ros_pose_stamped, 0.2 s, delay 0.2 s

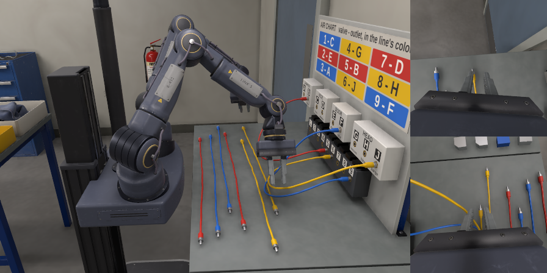R 475 -187 109, 1 -50 -87, -100 -2 0, 24. L 461 472 109, 18 48 -86, 98 -20 9, 24. Base. Camera 255 -1045 639, 1 92 -40, 100 -2 -3
right_pose: {position: {x: 0.4751, y: -0.1868, z: 0.1089}, orientation: {x: 0.691, y: -0.675, z: 0.184, w: 0.182}}
right_gripper: {position: 0.0236}
left_pose: {position: {x: 0.4607, y: 0.4715, z: 0.1093}, orientation: {x: -0.739, y: -0.619, z: -0.231, w: 0.130}}
left_gripper: {position: 0.0236}
base: {forward: 0.0000, left: 0.0000, turn_left: 0.000}

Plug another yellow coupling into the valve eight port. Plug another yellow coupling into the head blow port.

right_pose: {position: {x: 0.4716, y: -0.1856, z: 0.0469}, orientation: {x: 0.680, y: -0.685, z: 0.183, w: 0.185}}
left_pose: {position: {x: 0.4577, y: 0.4720, z: 0.0455}, orientation: {x: -0.681, y: -0.684, z: -0.186, w: 0.181}}
base: {forward: 0.0001, left: 0.0000, turn_left: 0.000}
